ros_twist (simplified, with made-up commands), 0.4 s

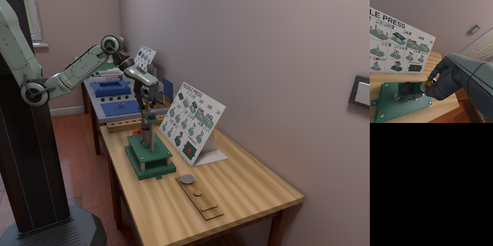R 303 473 1032, 0 0 -100, 65 76 0, 13, tips 16 33 149, 23 75 150, 8 54 85, -14 50 75. Base. Camera 1246 85 1397, -78 47 -40, 51 86 3

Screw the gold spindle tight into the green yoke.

twist: {linear: {x: 0.000, y: 0.000, z: 0.000}, angular: {x: 0.00, y: 0.00, z: 0.00}}
gripper: {position: 0.019}
thumb: {thumb_x: -0.006, thumb_y: -0.053, thumb_z: 0.013}
index: {index_x: -0.008, index_y: 0.052, index_z: 0.013}
middle: {middle_x: 0.000, middle_y: 0.000, middle_z: 0.000}
ring: {ring_x: 0.000, ring_y: 0.000, ring_z: 0.000}
cmd_vel: {linear: {x: 0.000, y: 0.000}, angular: {z: 0.000}}
